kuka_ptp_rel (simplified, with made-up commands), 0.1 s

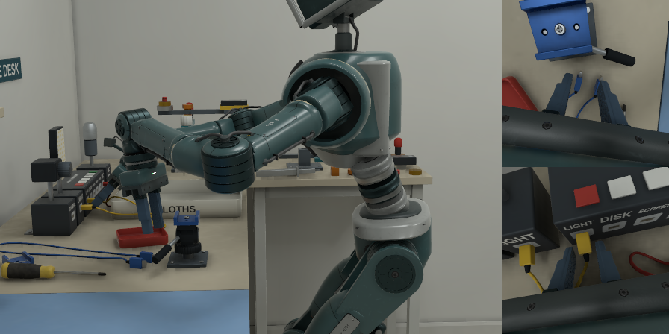R joints 67 18 -77 71 -145 56 50, 672 -58 40, 68 13 -72, 20 -98 1, 29. L joints 57 62 -55 110 -98 106 33, 392 316 83, -15 2 -99, 17 99 0, 36. Torso joints 348. Base. Camera -89 1674 466, 19 -96 -18, -98 -19 -2

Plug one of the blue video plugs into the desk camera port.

R: PTP_REL {A1 0.45, A2 0.68, A3 0.23, A4 1.76, A5 0.27, A6 1.28, A7 0.31}
L: PTP_REL {A1 0.31, A2 0.13, A3 -0.89, A4 -0.03, A5 -0.02, A6 -0.66, A7 0.01}
